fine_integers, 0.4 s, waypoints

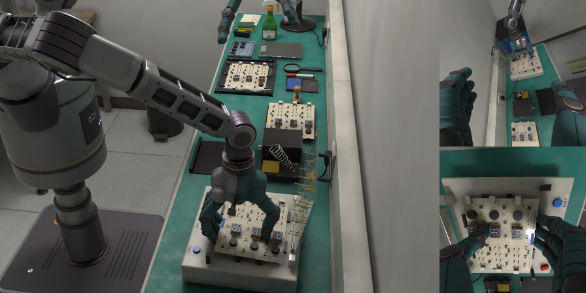R 741 -373 907, 1 1 -100, -100 3 -1, 117, tips 0 -74 232, 37 71 234, 0 71 234, -37 71 234. L 733 114 1317, 17 -80 -57, -92 7 -38, 202, tips 0 120 232, 37 -117 234, 0 -117 234, -37 -117 234. Camera 867 -1347 1945, -14 79 -60, 99 16 -3
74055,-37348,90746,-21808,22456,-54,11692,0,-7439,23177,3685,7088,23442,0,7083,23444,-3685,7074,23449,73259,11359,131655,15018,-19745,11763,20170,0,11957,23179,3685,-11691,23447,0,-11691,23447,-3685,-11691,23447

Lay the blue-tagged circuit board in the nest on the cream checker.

74058,-37316,90622,-21812,22462,-1,11752,0,-7539,23177,3685,7197,23443,0,7191,23446,-3685,7184,23451,73271,11350,131639,15008,-19745,11774,20170,0,11957,23179,3685,-11692,23447,0,-11692,23446,-3685,-11692,23446
